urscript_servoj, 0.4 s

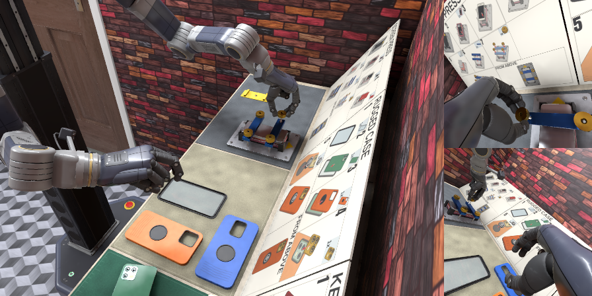R joints 55 -6 -33 116 57 -77 -61, 436 -139 143, 39 35 -85, 63 57 53, 37, tips 15 20 125, 24 73 125, 6 73 125, -10 40 66, -21 39 59. L joints 45 41 -67 90 8 -84 56, 559 267 83, 0 0 -100, -85 -52 0, 19, tips 15 -29 124, 24 -64 126, 6 -62 125, -11 -43 56, -22 -42 51. Torso joints 609. Base. Camera 755 -508 635, -34 67 -66, 91 42 -3
servoj([0.9664, -0.1118, -0.5704, 2.0327, 1.0000, -1.3418, -1.0654]) # right
rq_move(156) # right
set_thumb([0.015, 0.020, 0.125]) # right
set_index([0.024, 0.073, 0.125]) # right
set_middle([0.006, 0.073, 0.125]) # right
set_ring([-0.010, 0.040, 0.066]) # right
set_little([-0.021, 0.039, 0.059]) # right
servoj([0.7924, 0.7235, -1.1675, 1.5665, 0.1420, -1.4634, 0.9740]) # left
rq_move(204) # left
set_thumb([0.015, -0.029, 0.124]) # left
set_index([0.024, -0.064, 0.126]) # left
set_middle([0.006, -0.062, 0.125]) # left
set_ring([-0.011, -0.043, 0.056]) # left
set_little([-0.022, -0.042, 0.051]) # left
set_torso([0.609])
set_base([0.000, 0.000, 0.0000])

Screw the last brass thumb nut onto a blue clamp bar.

set_ring([-0.010, 0.041, 0.066]) # right
servoj([0.7925, 0.7142, -1.1725, 1.5567, 0.1337, -1.4487, 0.9747]) # left
rq_move(244) # left
set_thumb([0.016, -0.037, 0.122]) # left
set_index([0.023, -0.059, 0.124]) # left
set_middle([0.006, -0.059, 0.124]) # left
set_ring([-0.010, -0.043, 0.056]) # left
set_little([-0.021, -0.041, 0.052]) # left
set_base([0.000, 0.000, -0.0002])
